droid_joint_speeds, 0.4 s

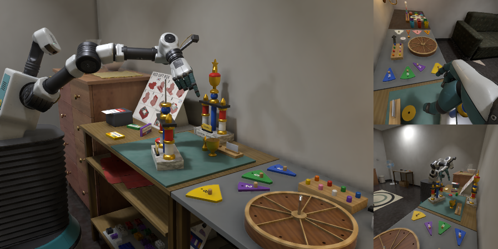R joints -9 135 53 99 -72 117, 532 -754 1001, 38 -27 -89, -57 -82 0, 50, tips 15 3 125, 15 91 126, 6 43 74, -10 41 65, -22 39 59. Torso joints 77. Base. Camera -231 -1712 1210, 58 77 -27, 80 -60 0

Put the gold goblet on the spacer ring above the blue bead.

[-0.42, -0.03, 0.23, -0.22, 0.36, 0.83, 0.49, 0.000, 0.000, 0.000, 0.000, 0.000, 0.000, 0.000, 0.000, 0.000, 0.000, 0.000, 0.000, 0.000, 0.000, 0.000, 0.000, 0.000, 0.000, 0.000]
